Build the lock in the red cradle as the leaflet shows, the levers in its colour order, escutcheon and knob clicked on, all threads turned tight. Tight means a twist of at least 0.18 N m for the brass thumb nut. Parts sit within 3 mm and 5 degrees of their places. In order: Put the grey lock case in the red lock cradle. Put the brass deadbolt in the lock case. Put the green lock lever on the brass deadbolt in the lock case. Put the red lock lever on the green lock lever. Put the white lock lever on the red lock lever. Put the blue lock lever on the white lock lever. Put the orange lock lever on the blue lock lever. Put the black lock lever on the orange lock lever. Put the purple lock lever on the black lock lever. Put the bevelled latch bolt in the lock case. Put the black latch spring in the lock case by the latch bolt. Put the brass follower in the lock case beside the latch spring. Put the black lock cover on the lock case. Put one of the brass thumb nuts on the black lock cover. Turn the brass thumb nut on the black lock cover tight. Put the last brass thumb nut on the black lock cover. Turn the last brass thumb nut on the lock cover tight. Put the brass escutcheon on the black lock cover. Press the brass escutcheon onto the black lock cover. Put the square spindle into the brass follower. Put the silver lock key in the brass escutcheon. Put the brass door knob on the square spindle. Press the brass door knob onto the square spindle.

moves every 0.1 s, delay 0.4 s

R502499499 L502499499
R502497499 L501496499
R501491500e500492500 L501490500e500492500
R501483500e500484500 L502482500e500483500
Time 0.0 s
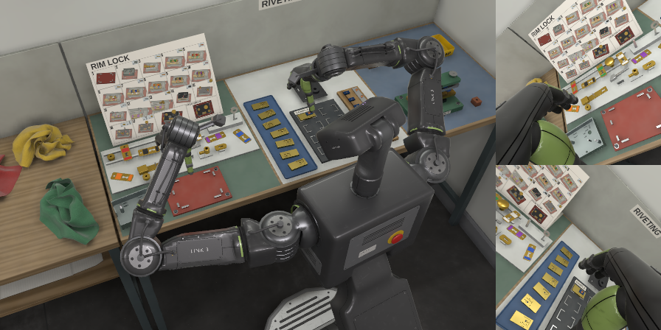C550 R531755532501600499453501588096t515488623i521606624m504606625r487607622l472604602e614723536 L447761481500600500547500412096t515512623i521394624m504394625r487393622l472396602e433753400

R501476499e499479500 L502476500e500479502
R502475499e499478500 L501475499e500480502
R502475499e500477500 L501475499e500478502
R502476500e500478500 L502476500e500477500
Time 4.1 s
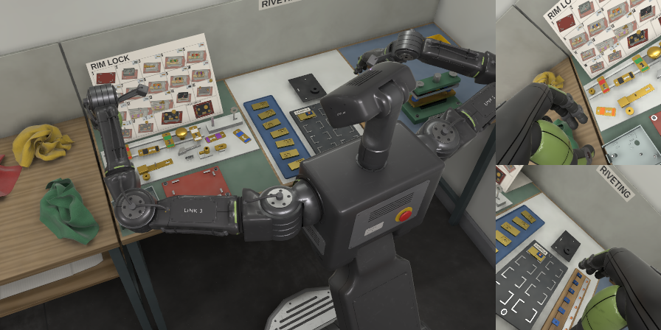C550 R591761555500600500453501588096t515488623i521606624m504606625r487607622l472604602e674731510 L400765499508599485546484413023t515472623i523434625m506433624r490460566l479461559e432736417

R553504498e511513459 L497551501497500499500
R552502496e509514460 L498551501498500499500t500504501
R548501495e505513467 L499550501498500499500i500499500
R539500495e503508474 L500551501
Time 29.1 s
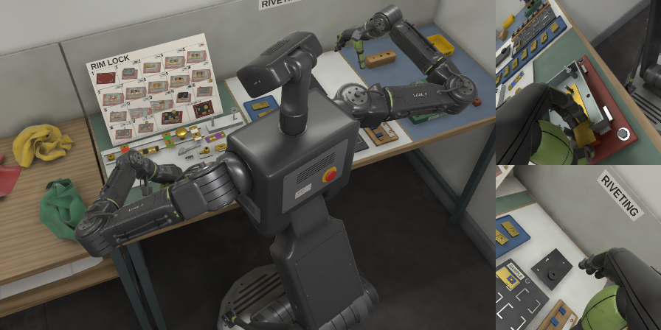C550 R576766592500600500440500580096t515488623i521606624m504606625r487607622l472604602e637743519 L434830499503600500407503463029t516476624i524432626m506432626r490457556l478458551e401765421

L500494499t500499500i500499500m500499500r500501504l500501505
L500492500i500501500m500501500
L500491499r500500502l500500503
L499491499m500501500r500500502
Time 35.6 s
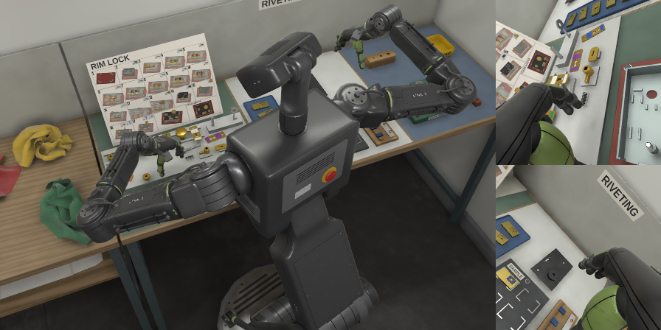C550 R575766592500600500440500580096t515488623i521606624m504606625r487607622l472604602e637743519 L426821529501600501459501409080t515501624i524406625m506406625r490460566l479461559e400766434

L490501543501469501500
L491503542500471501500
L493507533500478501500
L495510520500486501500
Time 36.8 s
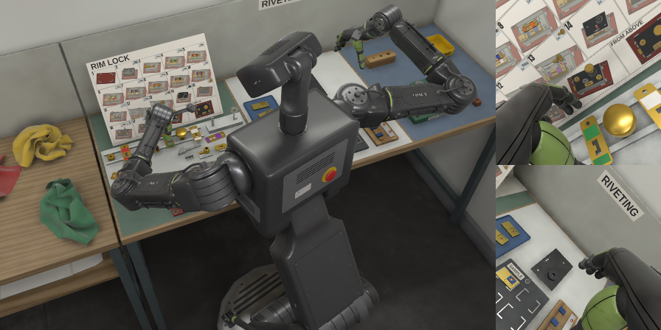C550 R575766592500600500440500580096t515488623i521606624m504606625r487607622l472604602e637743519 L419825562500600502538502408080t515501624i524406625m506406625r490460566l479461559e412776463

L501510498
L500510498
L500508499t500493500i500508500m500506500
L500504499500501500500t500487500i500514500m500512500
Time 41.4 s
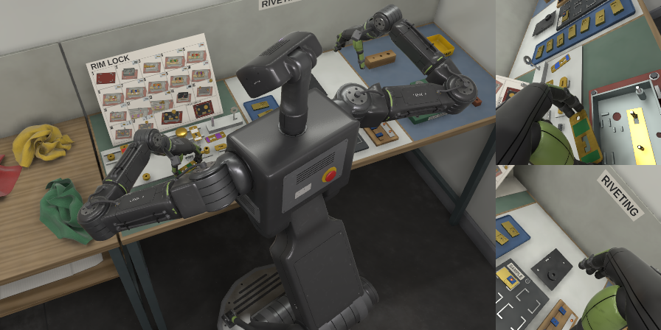C550 R575766592500600500440500580096t515488623i521606624m504606625r487607622l472604602e637743519 L443818516500600499424500435069t514497624i524413626m506412625r490458556l478458551e399765432

L500506499
hold
hold
hold
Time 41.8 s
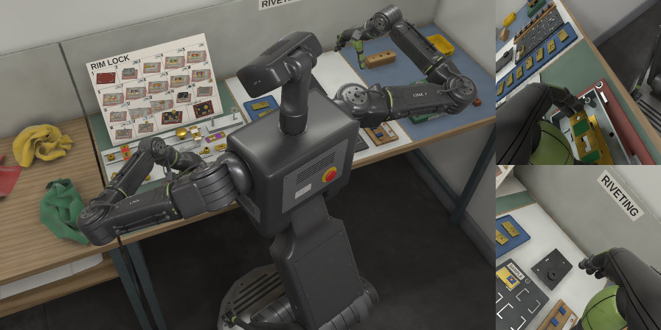C550 R576766592500600500440500580096t515488623i521606624m504606625r487607622l472604602e637743519 L449823505500600498408500461069t514497624i524413626m506412625r490458556l478458551e400766429

hold
hold
L499499500
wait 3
L500500499
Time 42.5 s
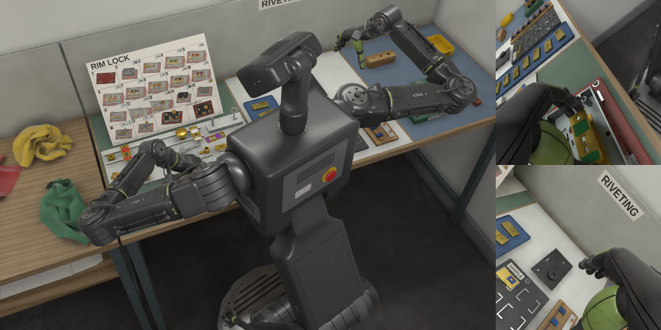C550 R575766592500600500440500580096t515488623i521606624m504606625r487607622l472604602e637743519 L449825505501600498408500461069t514497624i524413626m506412625r490458556l478458551e400766430

L500502499
hold
L499501499
L499501499
L500502499
L500502499
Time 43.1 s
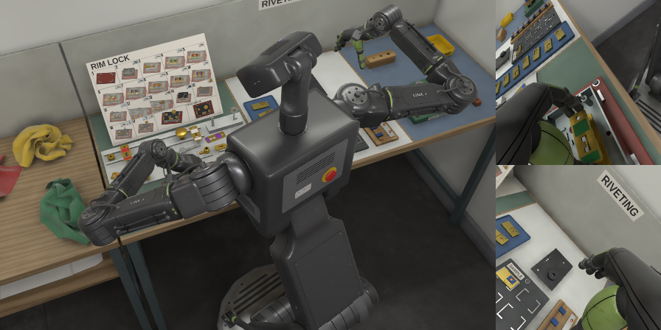C550 R575766592500600500440500580096t515488623i521606624m504606625r487607622l472604602e637743519 L449826505501600498408500461069t514497624i524413626m506412625r490458556l478458551e400767430

L499502499501500499500
hold
hold
hold
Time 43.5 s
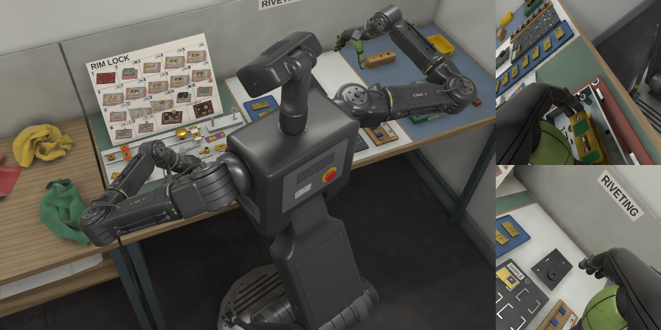C550 R575766592500600500440500580096t515488623i521606624m504606625r487607622l472604602e637743519 L449827505501600498408500461069t514497624i524413626m506412625r490458556l478458551e401767430

Lt500491500i500505500m500504500
Lt500501500i500501500m500501500
L500499499t500502500i500498500m500498500
Lt500504500i500496500m500496500
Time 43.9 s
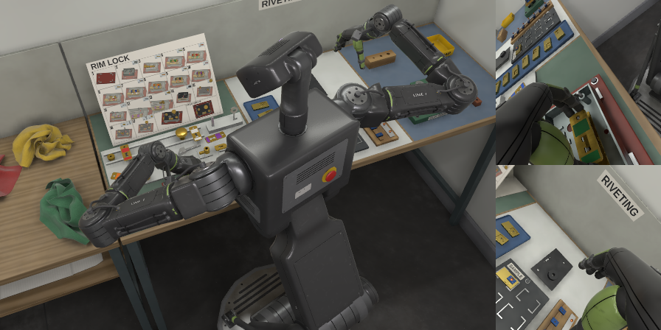C550 R575766592500600500440500580096t515488623i521606624m504606625r487607622l472604602e637743519 L449827505501600499408501461069t514497624i524413626m506412625r490458556l478458551e401767429

Lt500504500i500496500m500496500
L499499499
L499497499t500504500
L499494499t500505500
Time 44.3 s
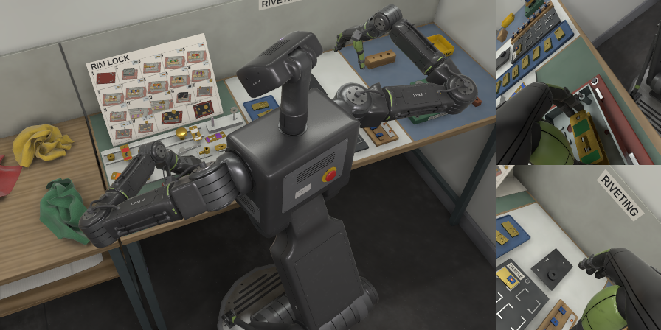C550 R576766592500600500440500580096t515488623i521606624m504606625r487607622l472604602e637743519 L449827505501600499408501461073t514498624i525411626m507410625r490458556l478458551e401767429

L500490499t500501500i500498500m500499500r500501502l500501502
L500488499t501499500i499498500r501503503l500501504
L499488499t501498500r500501506l500501503
L499489499r500501504l501502503
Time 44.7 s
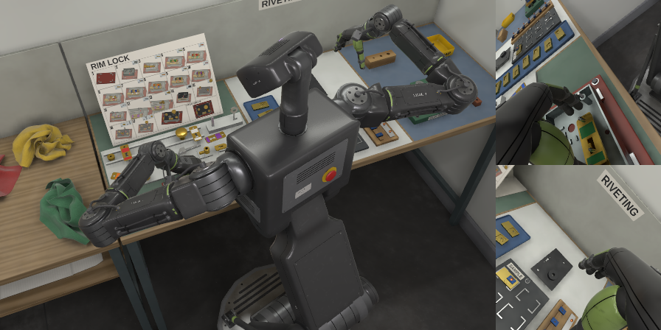C550 R575766592500600500440500580096t515488623i521606624m504606625r487607622l472604602e637743519 L449826505501600499408501461079t514502624i525408625m507407625r490458556l478458551e401767429

L500493498t500499500r500500503l501502503
Lr500500502l501501504
Lr500500502
Lr500500502
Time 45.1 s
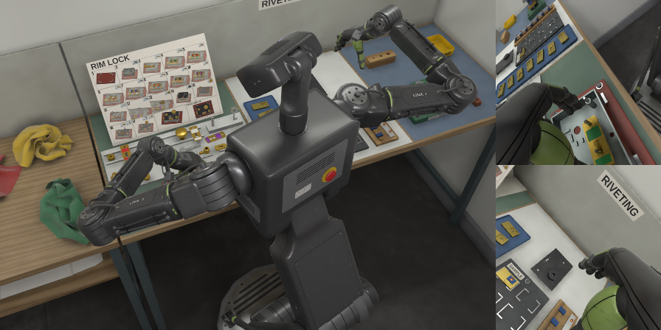C550 R575766592500600500440500580096t515488623i521606624m504606625r487607622l472604602e637743519 L448822505501600499408501461079t515501625i524406625m507407625r490460560l478460555e400766429

Lr500500502l500500501
Lr500500502
L496498502500496499500t500489500i500511500m500512500
L489496507500489499500
L482496511500480500500t500489500i500511500m500512500
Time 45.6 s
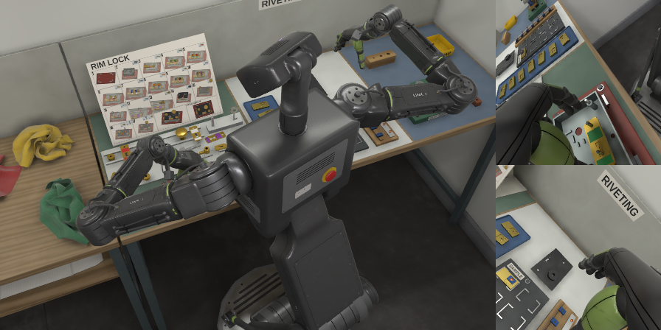C550 R575766592500600500440500580096t515488623i521606624m504606625r487607622l472604602e637743519 L449821505501600499408501461079t515500625i524406625m507407625r490460564l479461559e400765429

L477497515500472500500t500490500i500510500
L474498517500467500500t500492500i500505500m500505500
L473498517501466500500t500498500i500505500m500505500
L475498516501466501500t500498500
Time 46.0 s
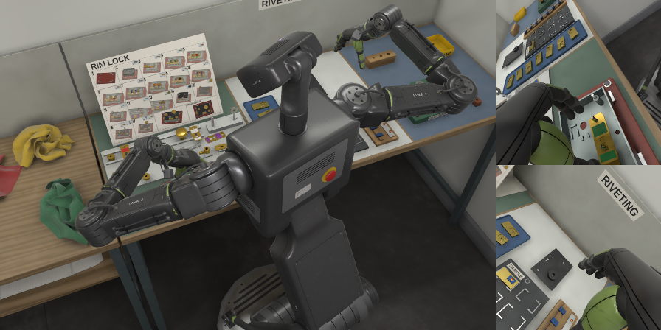C550 R576766592500600500440500580096t515488623i521606624m504606625r487607622l472604602e637743519 L445820507502600499413501450060t515491625i524416626m507417625r490460565l478461559e400764428

L476499515500465501500t500498500i500503500m500501500
L477499516500465500500t500491498i500505499m500503499r500499498l501499499
L477499516501466500500t500497500i500502500m500502500r500500501l501500500
L478499515500466500500t500501500i500499500m500500501r500500501e503509507
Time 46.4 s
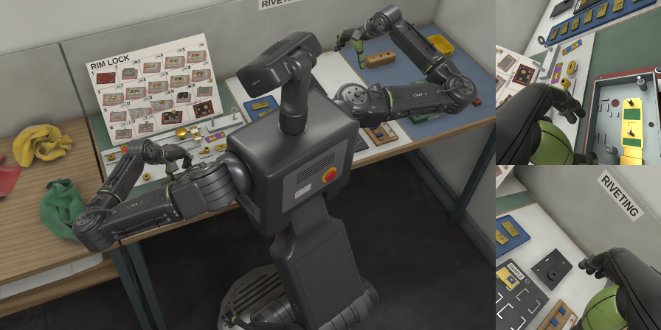C550 R575766592500600500440500580096t515488623i521606624m504606625r487607622l472604602e637743519 L433819515502600500453501412045t515484625i524424626m507424625r490460566l478461559e399763423

L478499514500466501500m500499501e504511512
L478499515500466501500t500502500
L478500514500465500500
L478500514500465500500
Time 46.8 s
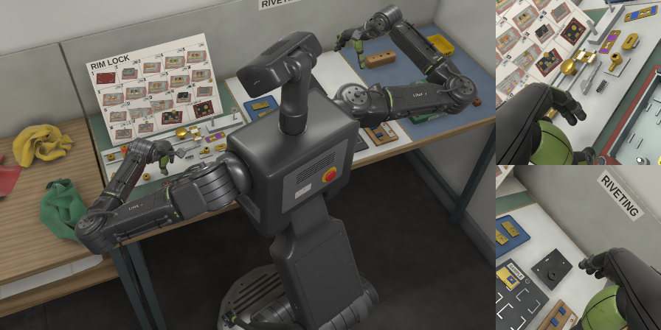C550 R575766592500600500440500580096t515488623i521606624m504606625r487607622l472604602e637743519 L424819521502600501497501400037t515479624i524427625m506426625r490460565l479461559e400765423

L478499515500465501500
L478499515500465501500
L478500514499466500500
L478500515499466500500e511507538
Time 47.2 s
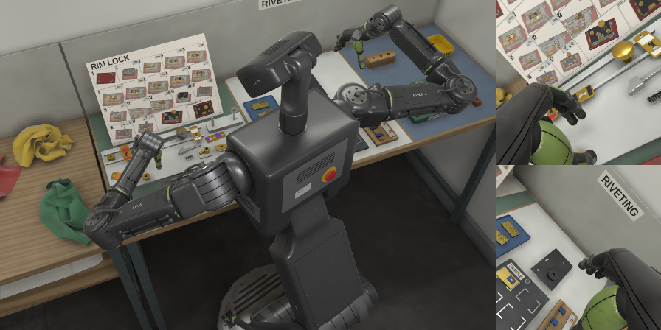C550 R575766592500600500440500580096t515488623i521606624m504606625r487607622l472604602e637743518 L413819529501600502553501415042t515482624i524425625m507425626r490460566l479461559e403773432

L477499515500466501500e512503540
L476499516500466501500
L475500516499466500500
L474502517499466500500
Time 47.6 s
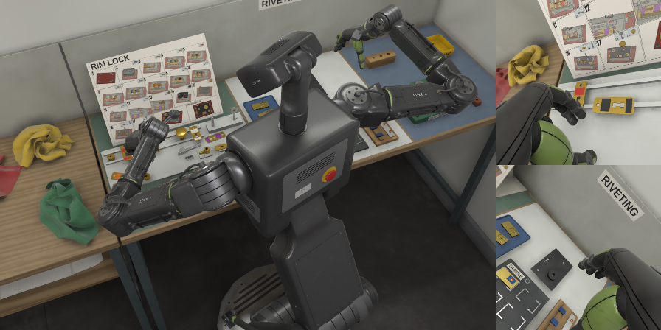C550 R575766592500600500440500580096t515488623i521606624m504606625r487607622l472604602e637743519 L403819535500600502588501453042t515482624i524425625m507425626r490460566l479461559e408778447

L474503518500466500500
L478507515500470500500
L484511510500478500500
L490510505500487501500
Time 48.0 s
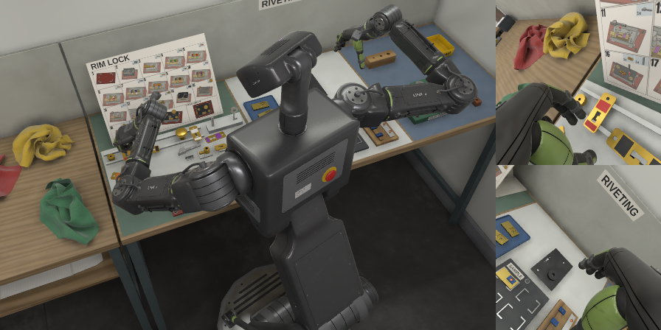C550 R575766592500600500440500580096t515488623i521606624m504606625r487607622l472604602e637743519 L391820543499600500600501503042t515482624i524425625m507425626r490460566l479461559e415778466

L496505501500495501500
hold
hold
hold
